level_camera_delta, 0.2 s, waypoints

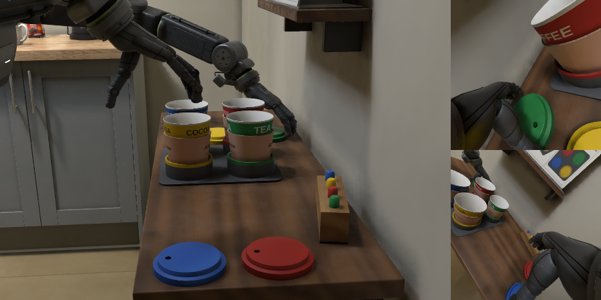R -105 168 769, 0 100 0, 94 0 34, 81, tips 13 -21 98, 18 99 98, 3 99 100, -10 99 97, -24 97 79. L 93 355 1264, 1 100 -1, -90 1 43, 81, tips 13 21 97, 17 -100 98, 3 -101 99, -10 -101 96, -24 -98 78. Base. Camera 370, 0 30 95, 100 1 0

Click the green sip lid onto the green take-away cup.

R500500500t500500500i500500500m500500501r500499501l500500500 L500507500t501500500i500500500m500500500r500500500l500500500 B500500500
